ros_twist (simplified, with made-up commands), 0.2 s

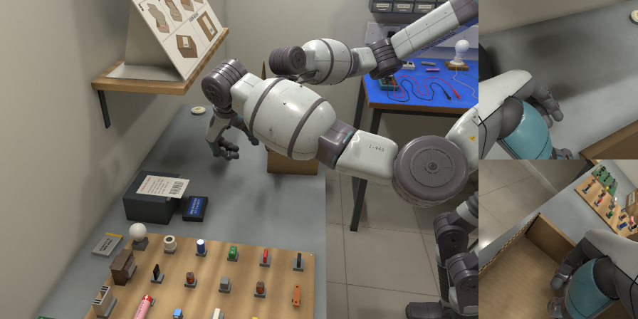R 675 6 847, 15 -12 -98, -10 99 -14, 14, tips 21 41 153, 30 75 154, 6 75 154. L 772 125 911, -54 -38 -75, -83 7 56, 46, tips 21 -25 153, 30 -92 154, 6 -91 154. Base. Camera 626 1035 1467, 14 -82 -55, -99 -17 -1

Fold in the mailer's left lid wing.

right_twist: {linear: {x: 0.011, y: 0.007, z: -0.078}, angular: {x: 0.00, y: 0.00, z: 0.00}}
right_gripper: {position: 0.014}
right_thumb: {thumb_x: 0.000, thumb_y: 0.000, thumb_z: 0.000}
right_index: {index_x: 0.000, index_y: 0.000, index_z: 0.000}
right_middle: {middle_x: 0.000, middle_y: 0.000, middle_z: 0.000}
left_twist: {linear: {x: -0.005, y: 0.002, z: 0.003}, angular: {x: 0.00, y: 0.00, z: 0.00}}
left_gripper: {position: 0.046}
left_thumb: {thumb_x: 0.000, thumb_y: 0.000, thumb_z: 0.000}
left_index: {index_x: 0.000, index_y: 0.000, index_z: 0.000}
left_middle: {middle_x: 0.000, middle_y: 0.000, middle_z: 0.000}
cmd_vel: {linear: {x: 0.000, y: 0.000}, angular: {z: 0.00}}
